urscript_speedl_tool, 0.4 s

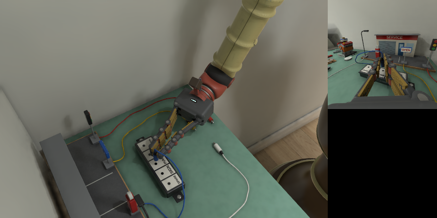R -30 658 429, -60 11 -79, -80 -1 60, 11. Camera 734, -2 76 64, 100 3 0

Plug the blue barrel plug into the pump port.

speedl(in_tool([-0.030, 0.002, 0.003, 0.00, 0.00, 0.00]), a=5)
rq_move(255)
